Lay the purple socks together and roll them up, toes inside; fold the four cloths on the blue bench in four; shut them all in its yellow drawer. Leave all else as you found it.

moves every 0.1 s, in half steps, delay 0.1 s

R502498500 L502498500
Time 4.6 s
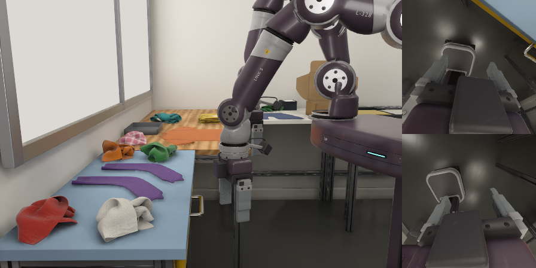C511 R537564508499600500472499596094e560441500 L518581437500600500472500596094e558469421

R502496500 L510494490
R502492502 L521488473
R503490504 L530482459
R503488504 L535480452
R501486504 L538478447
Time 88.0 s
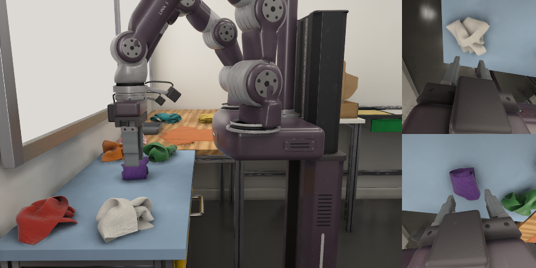C511 R448559511500600500468500595070e488448527 L464548425500600500502500600043e508440442

hold
R502502500500500500522 L504502500500508500494
R502506500500498500500 L508506500500518500500
R500508498 L510510498500526500494
R500510498 L512514496500530500500
R502512498 L512514496500532500496
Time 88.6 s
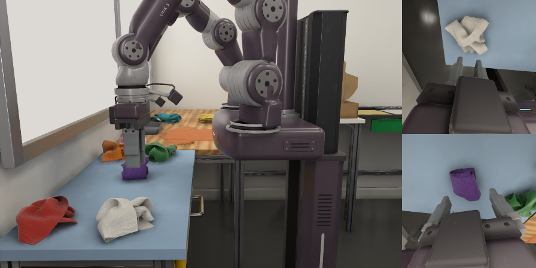C511 R448561510500600500467500594092e487448527 L465549425500600500514500599030e508440442

R502514498500498502500 L512514498500532500500
R502514498 L512514498498532500500
R500514498500498500500 L512514498498532502500
R500512498 L512514498500532500500
R502512498498498500500 L512514496500532500500
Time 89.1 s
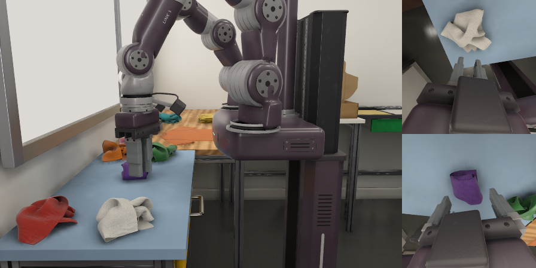C511 R447565509500600500466500594092e484452525 L468554423500600500546500589026e506442440

R502512498 L512514496500532500500
R502512498500498500500 L512514498500532500500
R502512498 L512514498500532500500
R502514500 L510514496498532502500
R500514500 L508512498498532502500
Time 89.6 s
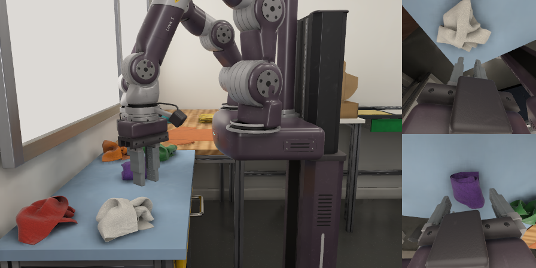C511 R447569508500600500464500593092e482454524 L470559422500600500571500571026e505444438

R502512500 L506512500500532500500
R502512500 L504512500500532500500
R502512502 L502510500500532500500
R502514502 L502510502500532500500
R502514502 L500510502500534500500
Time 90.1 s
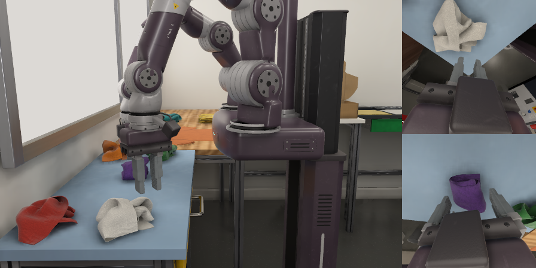C511 R447573508500600500464500593092e480457523 L471563422500600500589500546026e502446437

R502512502 L500510502500534500500
R502512502 L500512502500532502500
R502514500 L502512502500532502500
R502514500 L502510500500532500500
R502514502 L500510500498532500500
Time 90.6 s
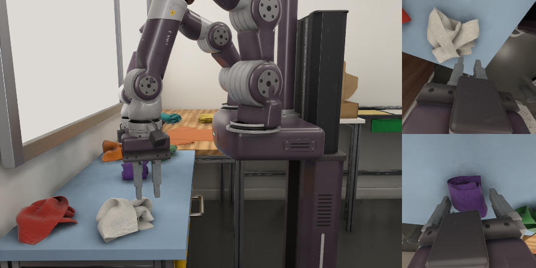C511 R447577508500600500464500593092e479459522 L471566422500600501598500519026e500447436

R502514502 L500510502498532500500
R502512502 L500510502500532500500
R502512502 L500510502500530502500
R502510502 L502508502500524502500
R502506500 L502504502500516500500
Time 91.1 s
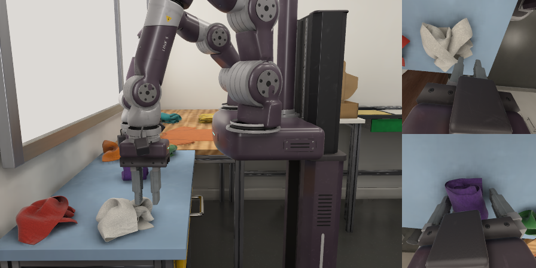C511 R447581508500600500464500593092e477462521 L470570422500600500599500486026e498450435

L502502502500508500500
hold
hold
hold
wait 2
R502498502500500500494
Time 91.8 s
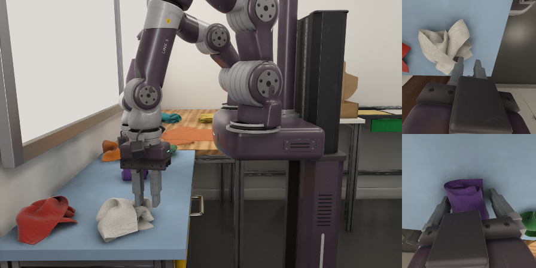C511 R447582508500600500464500593092e476463521 L470570422500600500598500481026e497450435

hold
R502498502500500500494
hold
R500500502500500502494
hold
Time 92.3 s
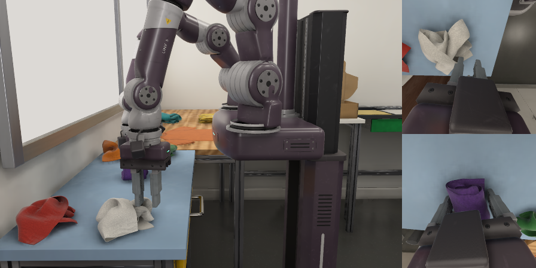C511 R447582508500600500464500593076e476463521 L470570422500600500598500481026e497450435

R502498502500500500494
hold
R502498500500500500494
hold
R502500502500500500496
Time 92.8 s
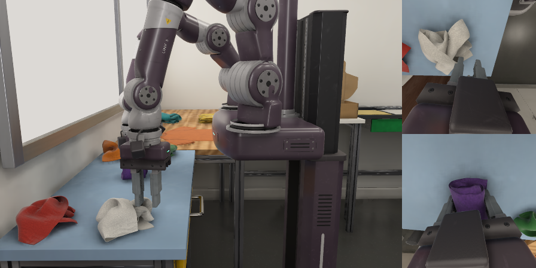C511 R447582508500600500464500593064e477463521 L470570422500600500598500481026e497450435

hold
hold
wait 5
R514498512500502500500 L500502500
R526496524498504500500 L500506500
R539496533498506500500 L502508502500500502500
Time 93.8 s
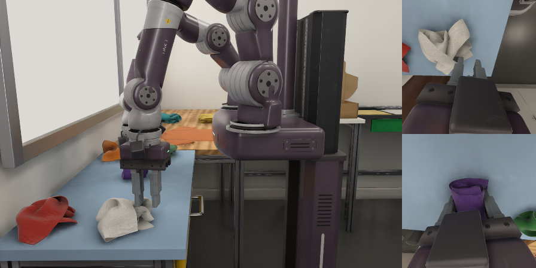C511 R449582510500600500465500594060e477461523 L470571422500600500598500481026e497451434

R545498541500508500500 L502510502
R549498543500508500500 L502512502500500502500
R549498545500508500500 L502512502500500502500
R549498545502510500500 L502512502500500502500
R549498545502510500500 L502512500500500504500
